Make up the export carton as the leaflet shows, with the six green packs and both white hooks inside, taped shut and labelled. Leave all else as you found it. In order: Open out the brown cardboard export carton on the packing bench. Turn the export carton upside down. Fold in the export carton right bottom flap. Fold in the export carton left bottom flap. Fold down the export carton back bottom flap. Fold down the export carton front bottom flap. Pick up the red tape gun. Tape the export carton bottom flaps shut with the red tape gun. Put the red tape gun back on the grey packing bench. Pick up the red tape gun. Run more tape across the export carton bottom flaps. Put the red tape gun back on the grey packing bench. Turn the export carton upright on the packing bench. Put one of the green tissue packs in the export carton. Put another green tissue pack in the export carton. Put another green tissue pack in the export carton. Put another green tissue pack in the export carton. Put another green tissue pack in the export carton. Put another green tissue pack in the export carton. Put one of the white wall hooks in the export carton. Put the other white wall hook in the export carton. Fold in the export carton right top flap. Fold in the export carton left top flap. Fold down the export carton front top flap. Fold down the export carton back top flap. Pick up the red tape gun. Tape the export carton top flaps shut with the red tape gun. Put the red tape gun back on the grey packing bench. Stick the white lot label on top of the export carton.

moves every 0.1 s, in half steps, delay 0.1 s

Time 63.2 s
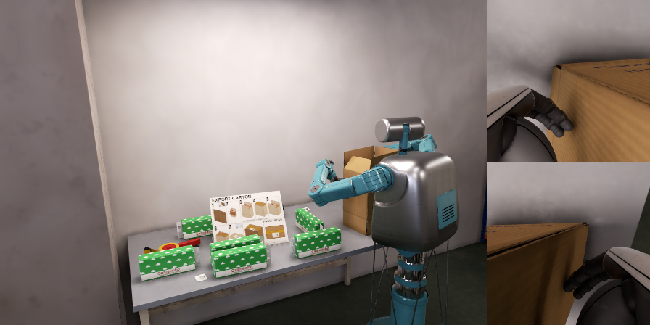C513 R722652756474528407493595531072t515502624i521587626m504591625e771594732 L649652712594527481523405479066t504494623i519414625m504411625e587638649

R508500503t505497500i504507500 L493500493t509506501i501493500m500496500
R517498508i502506499 L483498488t509506501
R523498513t500498500i499502499 L478498483t507504500i500498500
R524498515t496500500i497499500 L476498485t503501500
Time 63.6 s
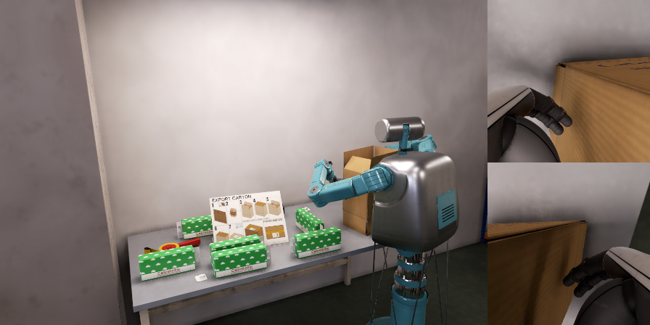C513 R725652757474527407492595530079t520500625i525595625m504593625e770594733 L647652710595526481522405479077t514499624i521407625m504407625e586638648

R519500512t495501500i497498500 L479498489t501500500
R511500507 L487500492
R506500503 L495500495
Ri499500500
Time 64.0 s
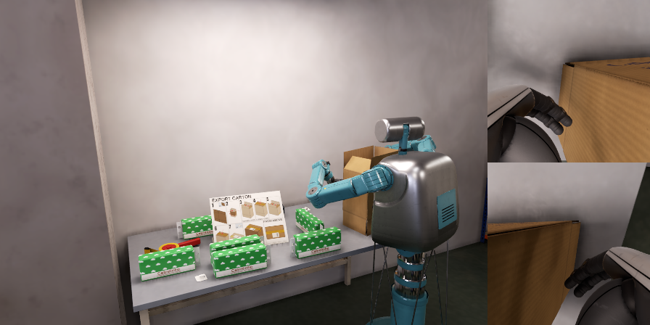C513 R728652759474527407492595530078t515500625i522593625m504593625e770595733 L643652707595526481522405479078t516500624i521407625m504407625e583638645

hold
hold
R502494498504500502500 L500494498503500504500
R504484499509498505500 L499484496509500507500
R508472497517498510500 L499472492517500510500
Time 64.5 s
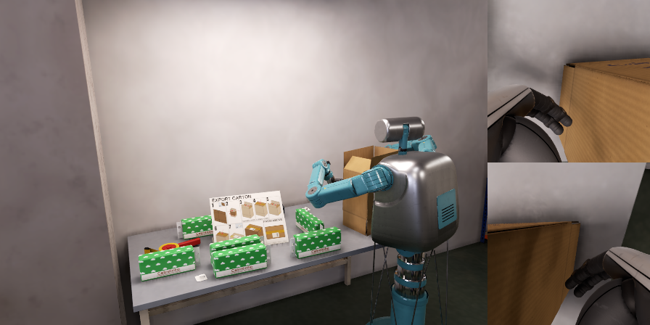C513 R729651759474528408490594531078t515500625i521593625m504593625e771595733 L643651707594528481524406477078t516500624i521407625m504407625e583638645

R511462495524500515500 L499462488524500515500
R513456494528500518500 L498456486528502518500
R515454494530498518500 L498454484530502518500
R515454496532498516500 L498454484530502520500
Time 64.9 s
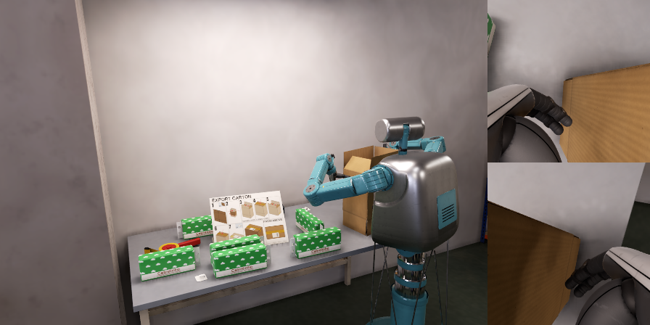C513 R731643758471542414480585548078t515500625i521593625m504593625e782595725 L643643705590542487534415460078t516500624i521407625m504407625e579635642

R513452494532498518500 L498452486530502520500
R515452494530498518500 L500452486530500520500
R515454494530498518500 L500454484530500518500
R515454494530498518500 L498454484530502518500
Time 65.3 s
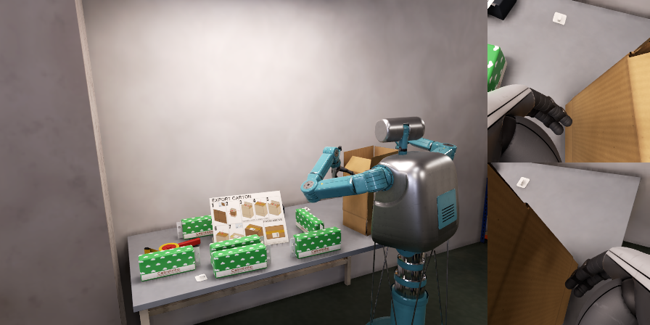C513 R734633758465557426469568567078t515500625i521593625m504593625e792604717 L642633702582557498546432443078t516500624i521407625m504407625e576629640

R515452492530498516500 L498452484528502520500
R513448492531498512500 L500446486525504523500
R511442493531496508500 L501440488521504525500
R509434495532496504500 L501434490519504529500
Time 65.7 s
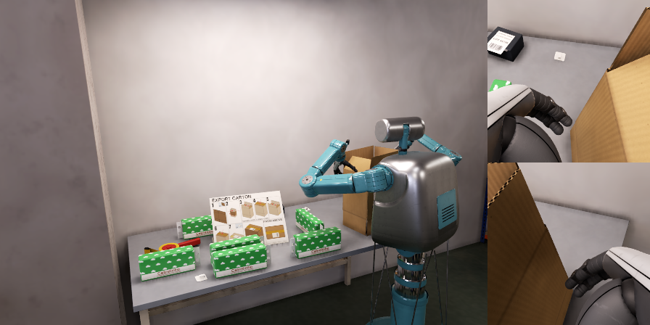C513 R737623757459569440462547580078t515500625i521593625m504593625e795615712 L642623699572569509554453430078t516500624i521407625m504407625e573622640

R507426495532496498500 L503428492514504532500e502406516
R505422493535494496500 L503424492512506532500e503384504
R505422493535494496500 L503424490512506534500e509380495
R505424493535494494500e498484504 L503424490512504534500e516380486
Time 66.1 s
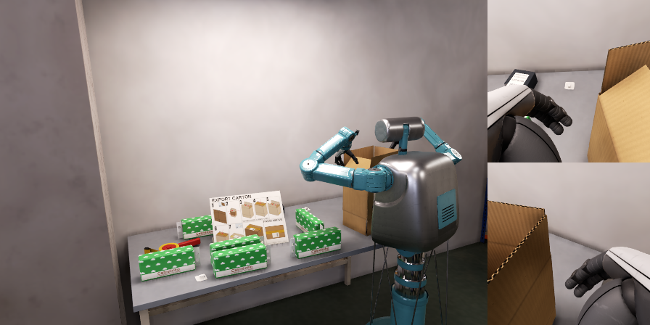C513 R738607756462582458459525588078t515500625i521593625m504593625e795613712 L641608697555582515560475424078t516500624i521407625m504407625e574602643

R507424495535496494500e500464502 L503424492510504533500e523382477
R505428495533496496500 L503426492510504531500e525398475
R503436494529496496500 L503432492511504528500e525416475
R504450497523496497500 L503452494507504521500e521440478
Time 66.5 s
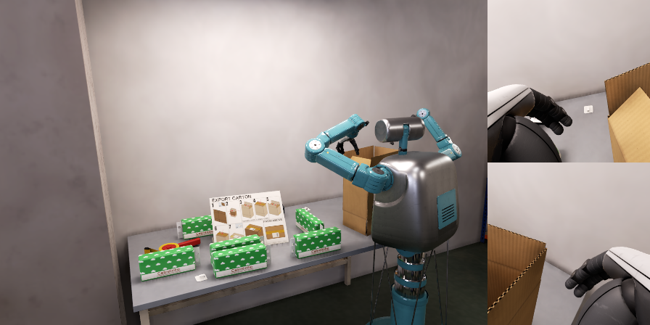C513 R740592756466592480457504590078t515500625i521593625m504593625e795606713 L641592696534592521561496421078t516500624i521407625m504407625e578578639

R502468498514498498500 L500470498506502515500e514460482
R500486498506498499500 L500486500
hold
R500500500500500500500
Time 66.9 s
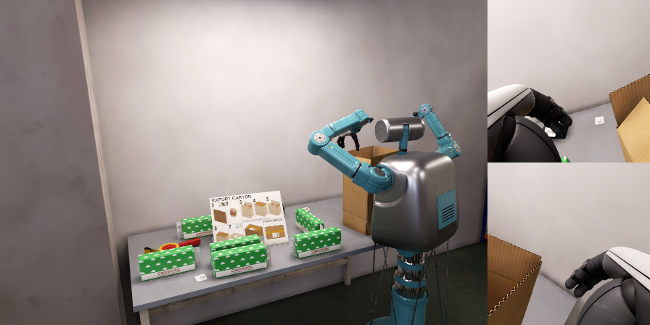C513 R740586756468594488455496589078t515500625i521593625m504593625e795603713 L641586695525594524560504420078t516500624i521407625m504407625e582568635

L500500500
R500498500 L500498500
R500488500e500490498 L500488498e501502512
R502472498e502472496 L502472496e505500521
R502460498502500500500e505460493 L502460498e509494523
R500462500e505458493 L500462500e507492521
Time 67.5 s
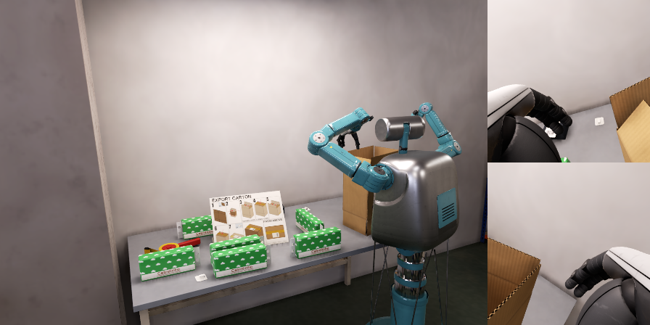C513 R740583756467594488455496589078t515500625i521593625m504593625e795600713 L641583695526594524560504420078t516500624i521407625m504407625e582568637

R498472502500500500500e505464493 L498472502e506496519
R498488504 L498488504e506506519
Le502510512
L500502502
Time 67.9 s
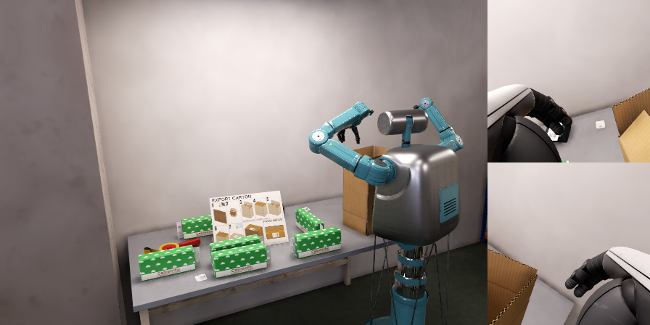C513 R740577756467594488455496589078t515500625i521593625m504593625e796592711 L641577695526594524560504420078t516500624i521407625m504407625e584568642

hold
hold
hold
B497495503
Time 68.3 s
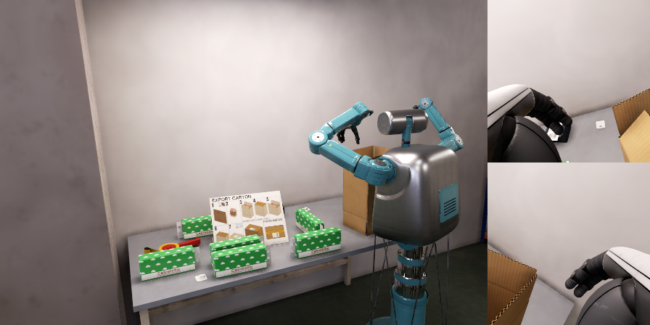C513 R740577756467594488455496589078t515500625i521593625m504593625e796592711 L641577695526594524560504420078t516500624i521407625m504407625e584569642

B491485508
B485473513
B480462518
B476454522
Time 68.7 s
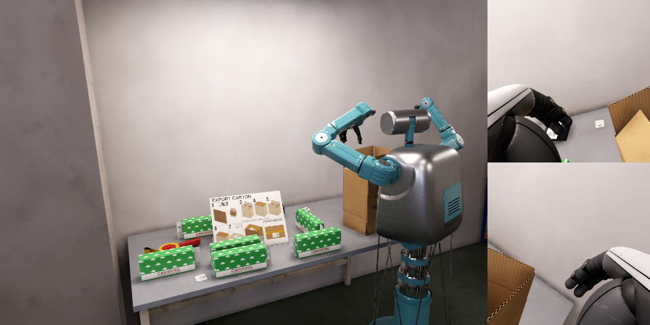C513 R743577757468594487453496588078t515500625i521593625m504593625e801592714 L646577694525594524562504422078t516500624i521407625m504407625e590568640

B473449525
B472446526
B472446526
B474450525
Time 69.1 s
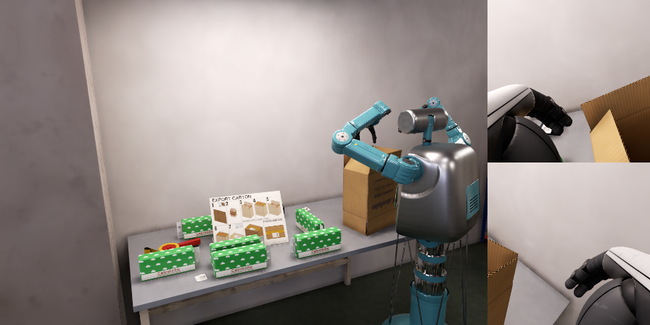C513 R758577764469594485447496585078t515500625i521593625m504593625e818592725 L666577694523594526568504426078t516500624i521407625m504407625e614568636

B477456523
B480463519
B485473514
B492484508
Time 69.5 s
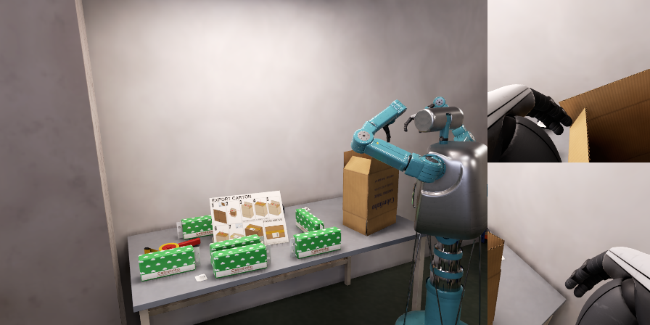C513 R771577771470594483441496581078t515500625i521593625m504593625e833592737 L684577695521594528573504431078t516500624i521407625m504407625e636568633

hold
hold
hold
hold
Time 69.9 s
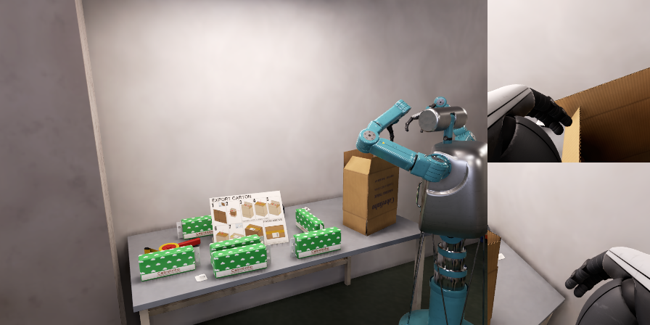C513 R773577773470594482440496580078t515500625i521593625m504593625e836592739 L687577696521594528574504433078t516500624i521407625m504407625e640568633

hold
hold
hold
hold
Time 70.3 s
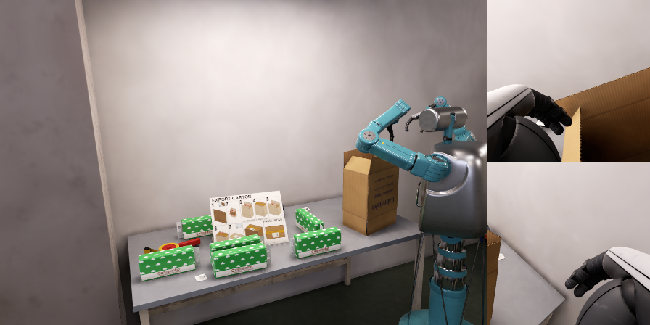C513 R773577773470594482440496580078t515500625i521593625m504593625e836592739 L687577696521594528574504432078t516500624i521407625m504407625e640568633

hold
Li500499500
Lt499506500i500492498m500496500
Lt497519496i500479492m500484496
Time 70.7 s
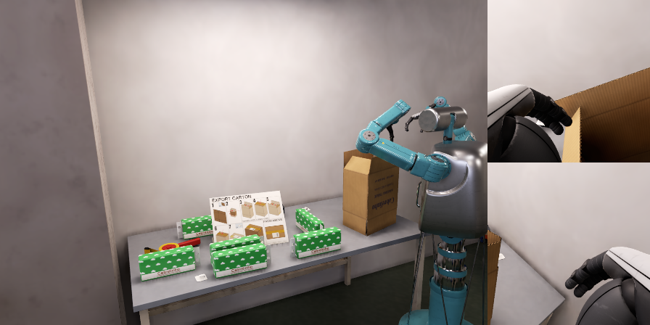C513 R773577773470594482440496580078t515500625i521593625m504593625e836592739 L687577696521594528574504432078t516500624i521406625m504407625e640568633

Lt500529488i500472487m500477491
Lt503527484i500474485m500471485
Lt500518486i500484489m500480489
Lt500507493m500487492
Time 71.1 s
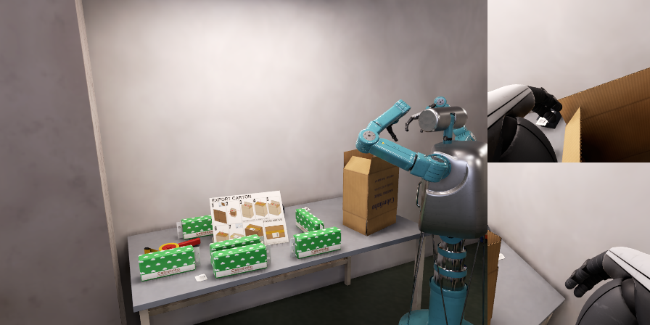C513 R773577773470594482440496580078t515500625i521593625m504593625e836592739 L687577696521594528574504432096t516528614i521378613m504383616e640568633

Lt499503497
hold
hold
Rt500498500i501503500m500502500
Rt500494500i502507500m501505500
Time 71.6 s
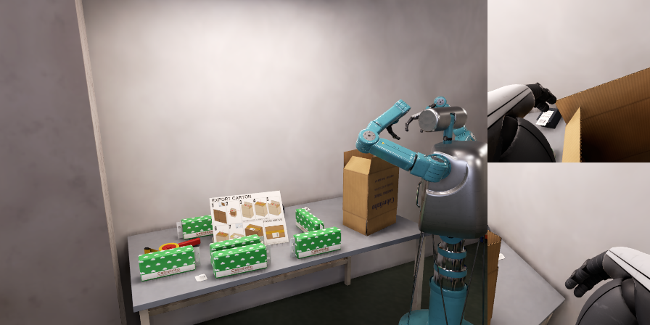C513 R773577773470594482440496580078t515500625i521593625m504593625e836592739 L687577696521594528574504432096t515536607i521371607m504370608e640568633

Rt500490499i502509500m502509500
Rt500490499i502508499m502511500
Ri501505499
hold
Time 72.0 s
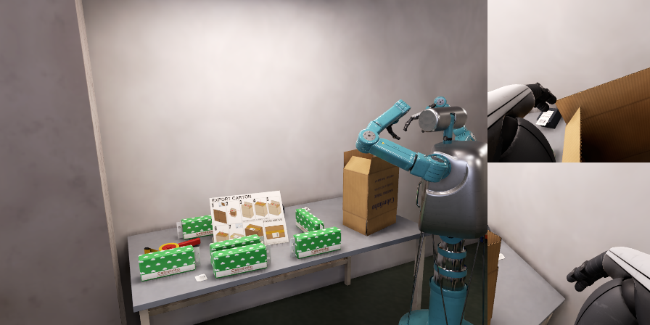C513 R773577773470594482440496580096t515489623i523604625m506604626e836592739 L687577696521594528574504432096t515536607i521371607m504370608e640568633

hold
hold
R496504501502496501500 L497502501499504502500
R492506500504492501500 L494504505501512504500e491498482
